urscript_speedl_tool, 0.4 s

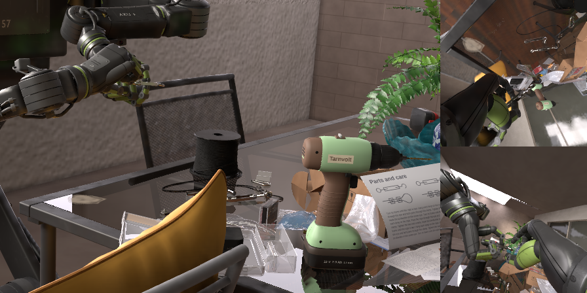R -158 224 1396, 44 47 77, 48 -84 24, 14, tips 15 26 124, 16 67 125, 6 43 71, -10 40 63, -21 39 57. L -126 240 1439, 81 -3 -58, 5 -99 12, 0, tips 19 -36 106, 20 -52 108, 6 -45 62, -10 -43 56, -22 -41 51. Camera 481, 2 24 97, 100 -7 0

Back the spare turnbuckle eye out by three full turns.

speedl(in_tool([-0.001, -0.015, -0.045, 0.01, 0.35, 1.14]), a=5) # right
rq_move(222) # right
set_thumb([0.000, 0.000, 0.000]) # right
set_index([0.000, 0.000, 0.000]) # right
set_middle([0.001, 0.001, 0.007]) # right
set_ring([0.000, 0.000, 0.003]) # right
set_little([0.000, 0.000, 0.000]) # right
speedl(in_tool([0.000, 0.000, 0.000, 0.00, 0.00, 0.00]), a=5) # left
rq_move(254) # left
set_thumb([0.000, 0.000, 0.000]) # left
set_index([0.000, 0.000, 0.000]) # left
set_middle([0.000, 0.000, 0.000]) # left
set_ring([0.000, 0.000, 0.000]) # left
set_little([0.000, 0.000, 0.000]) # left
